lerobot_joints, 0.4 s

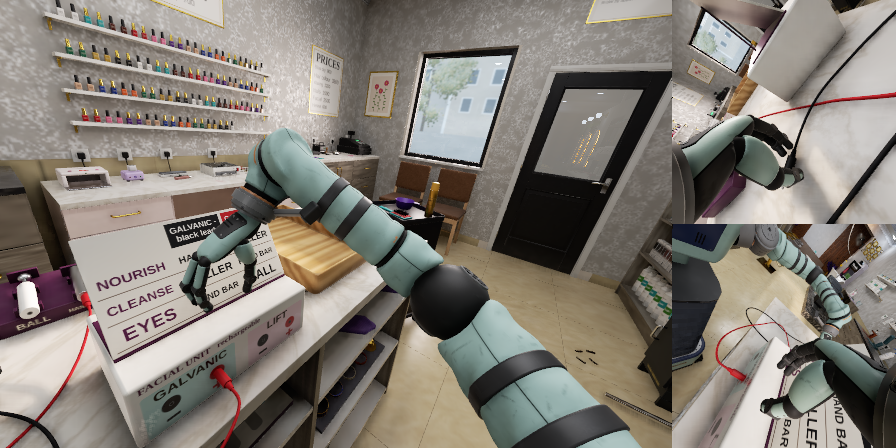R joints 106 36 -45 65 153 -122 -8, 556 -17 1046, 1 -4 -100, -35 94 -4, 43, tips 12 11 105, 21 67 105, 5 68 105. L joints 68 88 -45 103 119 -60 -7, 576 298 910, 15 2 -99, -62 78 -8, 26, tips 12 -20 105, 20 -59 106, 6 -59 105. Torso joints 137. Base. Camera 234 -33 1281, 86 -37 -36, -36 -93 10
{"right_j1.pos": 106.2, "right_j2.pos": 35.7, "right_j3.pos": -44.6, "right_j4.pos": 64.7, "right_j5.pos": 152.7, "right_j6.pos": -121.6, "right_j7.pos": -7.9, "right_grip.pos": 54, "right_thumb_x.pos": 12.3, "right_thumb_y.pos": 11.5, "right_thumb_z.pos": 104.6, "right_index_x.pos": 20.5, "right_index_y.pos": 67.3, "right_index_z.pos": 105.3, "right_middle_x.pos": 5.4, "right_middle_y.pos": 67.7, "right_middle_z.pos": 105.3, "left_j1.pos": 67.5, "left_j2.pos": 87.7, "left_j3.pos": -44.6, "left_j4.pos": 103.0, "left_j5.pos": 119.0, "left_j6.pos": -60.1, "left_j7.pos": -7.2, "left_grip.pos": 32, "left_thumb_x.pos": 12.5, "left_thumb_y.pos": -20.3, "left_thumb_z.pos": 104.7, "left_index_x.pos": 20.0, "left_index_y.pos": -59.2, "left_index_z.pos": 105.5, "left_middle_x.pos": 5.6, "left_middle_y.pos": -58.6, "left_middle_z.pos": 105.3, "t1.pos": 136.5, "forward.pos": 0.0, "left.pos": 0.0, "turn_left.pos": 0.0}

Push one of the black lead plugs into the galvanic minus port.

{"right_j1.pos": 106.2, "right_j2.pos": 35.7, "right_j3.pos": -44.6, "right_j4.pos": 64.8, "right_j5.pos": 152.7, "right_j6.pos": -121.6, "right_j7.pos": -7.9, "right_grip.pos": 54, "right_thumb_x.pos": 12.4, "right_thumb_y.pos": 11.2, "right_thumb_z.pos": 104.6, "right_index_x.pos": 20.3, "right_index_y.pos": 67.1, "right_index_z.pos": 105.5, "right_middle_x.pos": 5.8, "right_middle_y.pos": 67.2, "right_middle_z.pos": 105.8, "left_j1.pos": 68.3, "left_j2.pos": 87.9, "left_j3.pos": -44.3, "left_j4.pos": 102.8, "left_j5.pos": 119.8, "left_j6.pos": -61.2, "left_j7.pos": -6.8, "left_grip.pos": 30, "left_thumb_x.pos": 13.1, "left_thumb_y.pos": -20.5, "left_thumb_z.pos": 105.2, "left_index_x.pos": 19.8, "left_index_y.pos": -57.8, "left_index_z.pos": 105.6, "left_middle_x.pos": 5.5, "left_middle_y.pos": -58.3, "left_middle_z.pos": 105.2, "t1.pos": 136.6, "forward.pos": 0.1, "left.pos": -0.2, "turn_left.pos": 0.0}
